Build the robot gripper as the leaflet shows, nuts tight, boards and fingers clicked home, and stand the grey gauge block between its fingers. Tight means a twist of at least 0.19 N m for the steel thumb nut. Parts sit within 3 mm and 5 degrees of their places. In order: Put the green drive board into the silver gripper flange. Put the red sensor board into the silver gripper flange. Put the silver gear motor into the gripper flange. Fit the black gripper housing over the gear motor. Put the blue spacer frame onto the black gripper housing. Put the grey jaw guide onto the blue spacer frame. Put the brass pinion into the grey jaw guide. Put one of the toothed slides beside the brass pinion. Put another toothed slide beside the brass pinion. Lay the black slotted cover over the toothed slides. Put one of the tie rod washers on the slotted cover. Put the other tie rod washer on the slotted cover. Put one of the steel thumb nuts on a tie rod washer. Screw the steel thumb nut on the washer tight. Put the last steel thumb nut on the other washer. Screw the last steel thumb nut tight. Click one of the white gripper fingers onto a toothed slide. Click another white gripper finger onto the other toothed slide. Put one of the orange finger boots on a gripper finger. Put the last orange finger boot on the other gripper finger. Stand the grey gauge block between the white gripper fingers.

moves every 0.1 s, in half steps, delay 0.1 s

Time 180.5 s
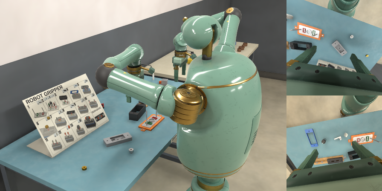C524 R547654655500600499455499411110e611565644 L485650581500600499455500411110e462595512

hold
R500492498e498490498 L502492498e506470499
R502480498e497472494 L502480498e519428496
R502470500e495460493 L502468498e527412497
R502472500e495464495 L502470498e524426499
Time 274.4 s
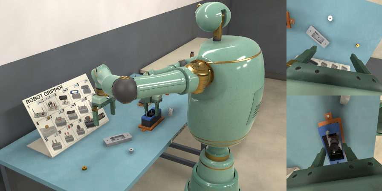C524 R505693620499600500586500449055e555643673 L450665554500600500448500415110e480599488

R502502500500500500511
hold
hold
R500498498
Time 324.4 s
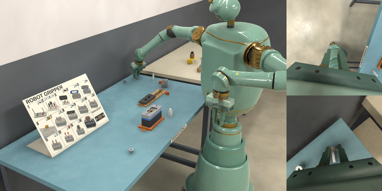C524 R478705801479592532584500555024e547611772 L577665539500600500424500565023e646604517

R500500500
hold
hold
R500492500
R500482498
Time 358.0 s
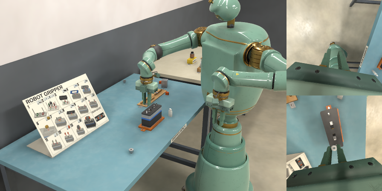C524 R500674611501600501586500449018e513622682 L577665539500600500424500565023e646604517

R501506494
hold
R500498500
hold
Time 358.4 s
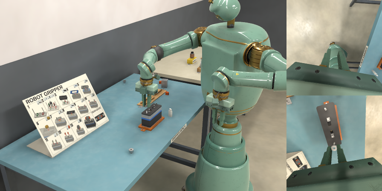C524 R500675608500600500586500449018e513623680 L577665539500600500424500565023e646604517

hold
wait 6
R500508502
R500516502500500498500
R502522502
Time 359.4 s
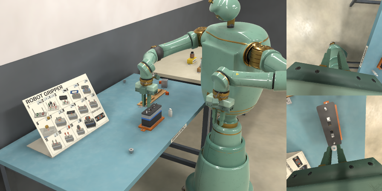C524 R499675608500600500586500449018e514623680 L577665539500600500424500565023e646604517

R502526502
R502522502
R500514500
R500508500
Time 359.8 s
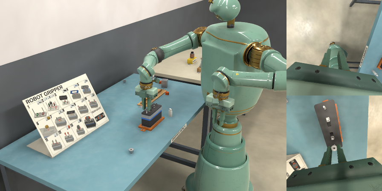C524 R500681609501600500586499449018e514626680 L577665539500600500424500565023e646604517

R502506500
R502506500
R502506500
R500506500
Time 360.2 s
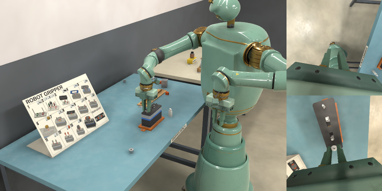C524 R500682608501600500586499449018e515627679 L577665539500600500424500565023e646604517

R500508502
R502510502
R502508500
R500504500
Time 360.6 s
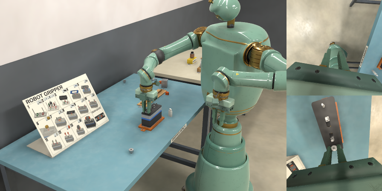C524 R500684609501600500586499449018e515628680 L577665539500600500424500565023e646604517

hold
hold
R502500500500500498510
R502500500500500498509
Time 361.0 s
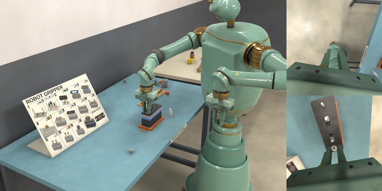C524 R500685609501600500586499449018e515629679 L577665539500600500424500565023e646604517

hold
R500498500
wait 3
R500490502
R501478504
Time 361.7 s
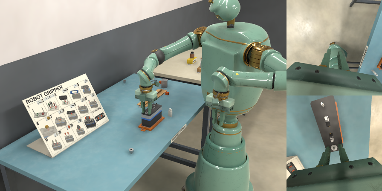C524 R500685608502600500586498449027e515629679 L577665539500600500424500565023e646604517

R504466515
R506462533
R510472564e481496566
R515486589500500500503
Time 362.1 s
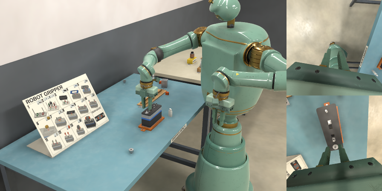C524 R500679612502600500586499449027e513625683 L577665539500600500424500565023e646604517

R517500603
R519506607
R521510607
R521512605502500498505
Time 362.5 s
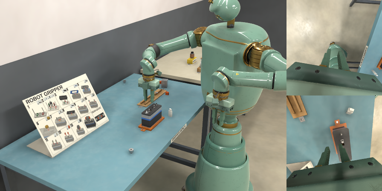C524 R503677633501600499586499449030e510626705 L577665539500600500424500565023e646604517

R519514607
R519514607
R519516607
R519516605500500498505
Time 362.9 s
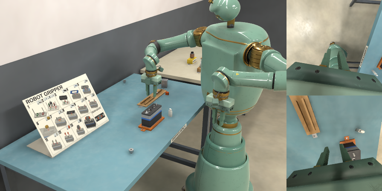C524 R507680655500600500586500449035e514626728 L577665539500600500424500565023e646604517

R519518605
R519520605
R519520603
R519518603502500500500
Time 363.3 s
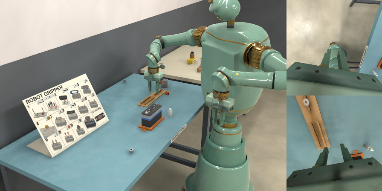C524 R511684678501600499586499449040e525624750 L577665539500600500424500565023e646604517

R517520603
R517522601
R516522593500500500500
R514520580
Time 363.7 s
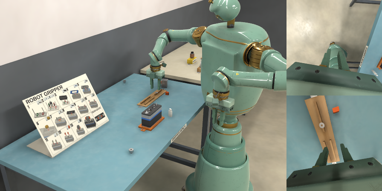C524 R514689700500600500586500449040e539615766 L577665539500600500424500565023e646604517

R512520564
R508518547
R506514531
R504510519
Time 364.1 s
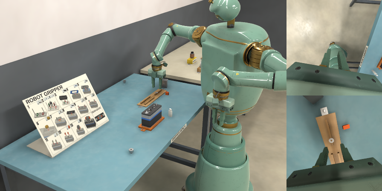C524 R517693715500600500586500449040e548607773 L577665539500600500424500565023e646604517

hold
R500502502
R500500500
hold
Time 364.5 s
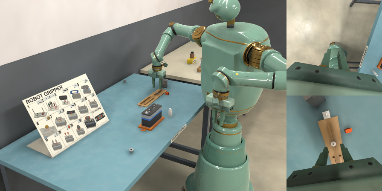C524 R517695717500600500586500449040e549606773 L577665539500600500424500565023e646604517

hold
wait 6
R498508500
R496518501
R496530501
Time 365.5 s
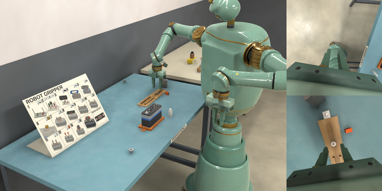C524 R517696717500600500586500449040e549607773 L577665539500600500424500565023e646604517

R498538502
R500530502
R500518500
R500508500
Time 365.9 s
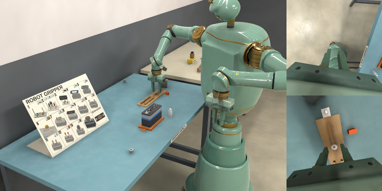C524 R516703717500600500586500449040e547610772 L577665539500600500424500565023e646604517

hold
hold
R502500500500498500470
hold
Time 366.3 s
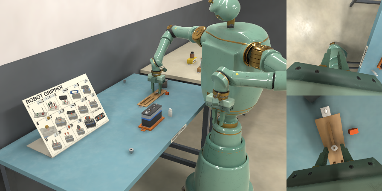C524 R516704717500600500586500449040e546611771 L577665539500600500424500565023e646604517

hold
R500498500
hold
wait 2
R500490500
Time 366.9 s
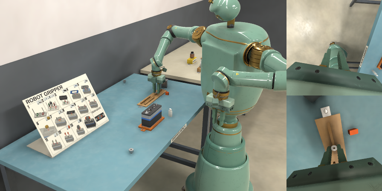C524 R516704717500600500587500450019e546611771 L577665539500600500424500565023e646604517

R501480496
R501468480
R499460460
R498456433500502500500
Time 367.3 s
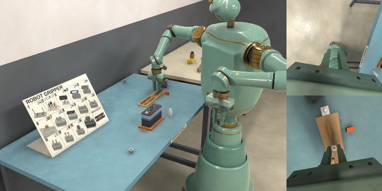C524 R516698714500600500587500450019e547610772 L577665539500600500424500565023e646604517

R497456415
R496458407
R496462403
R497466401
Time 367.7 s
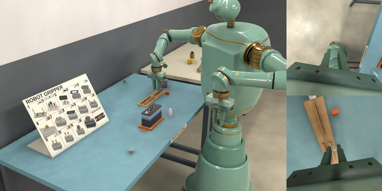C524 R515689696500600500586500449019e538617765 L577665539500600500424500565023e646604517

R497468401
R497468399
R497470399
R498472401
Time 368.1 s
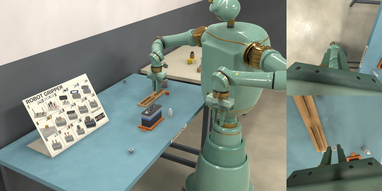C524 R515682674500600500586500449019e525625749 L577665539500600500424500565023e646604517

R497474401
R497476399500500502500
R497478401
R497482409
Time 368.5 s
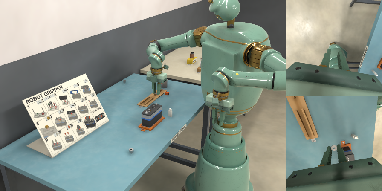C524 R514677652500600501586500449019e514626727 L577665539500600500424500565023e646604517

R498486419
R498490435
R498496449
R500502470
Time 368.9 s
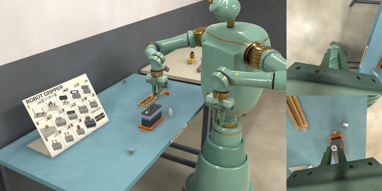C524 R514674636500600501586500449019e510624709 L577665539500600500424500565023e646604517

R500506484
hold
hold
hold
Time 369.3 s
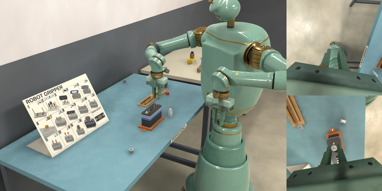C524 R514675632500600500586500449019e510625705 L577665539500600500424500565023e646604517

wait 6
R500506502
R500516502
R500522502
R500526502498500498500
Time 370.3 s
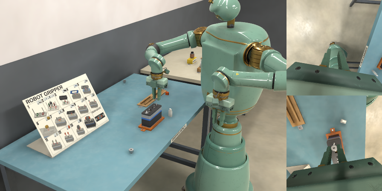C524 R514677633500600500586500449019e510626705 L577665539500600500424500565023e646604517

R500522502
R500512502
R500508500
R502506500
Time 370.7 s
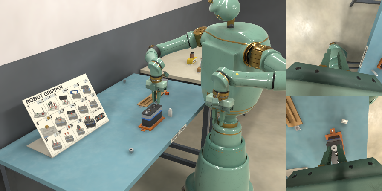C524 R513681633501600500586499449019e511629706 L577665539500600500424500565023e646604517

R502506500
R500506500
R500508500
R500508500
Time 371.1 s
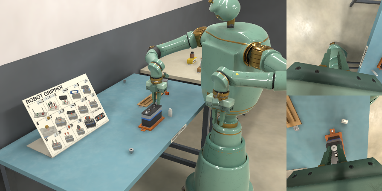C524 R513683633501600500586499449019e512630706 L577665539500600500424500565023e646604517

R502510502
R502508502
R500504500
hold
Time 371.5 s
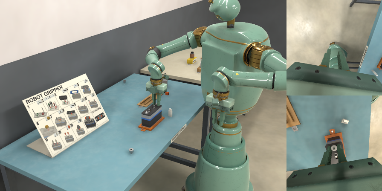C524 R514685633501600500586499449019e512632706 L577665539500600500424500565023e646604517

hold
hold
R502500502500500500510
R502500502500500500507
hold
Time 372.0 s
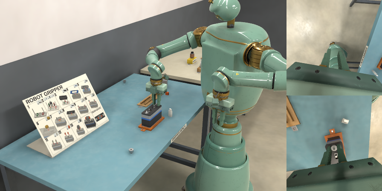C524 R513685633501600500586499449027e512632706 L577665539500600500424500565023e646604517

hold
hold
R500498500
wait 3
R500490500
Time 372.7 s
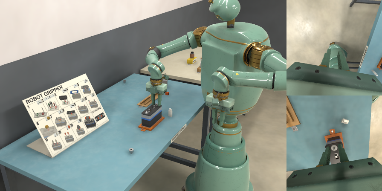C524 R513685633501600500586499449026e512632706 L577665539500600500424500565023e646604517

R500480502
R499466510
R499456524
R495462554e498478550
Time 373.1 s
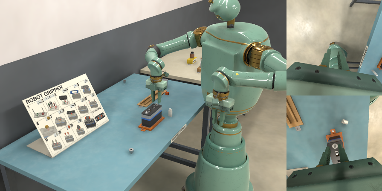C524 R513680634501600499586499449026e511629707 L577665539500600500424500565023e646604517

R491478584e508490580
R489496599
R489506603
R491514602
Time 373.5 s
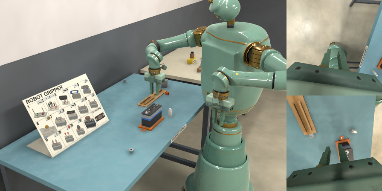C524 R511676652501600499586499449026e513626722 L577665539500600500424500565023e646604517

R489518599
R491520590
R492522576
R494522560
